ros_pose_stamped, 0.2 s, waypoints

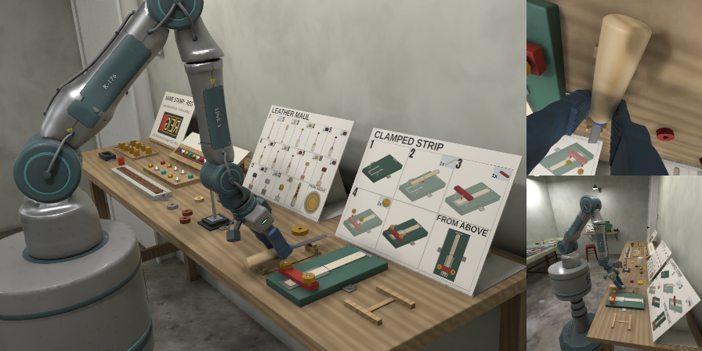R 457 -191 856, 49 -10 -86, 21 98 0, 29. Camera -395 -1073 1434, 65 69 -30, 71 -70 -9
pose: {position: {x: 0.4570, y: -0.1910, z: 0.8557}, orientation: {x: 0.101, y: 0.960, z: -0.026, w: 0.260}}
gripper: {position: 0.0293}

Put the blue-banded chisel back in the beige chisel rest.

pose: {position: {x: 0.4579, y: -0.1917, z: 0.8505}, orientation: {x: 0.102, y: 0.961, z: -0.026, w: 0.255}}
gripper: {position: 0.0183}
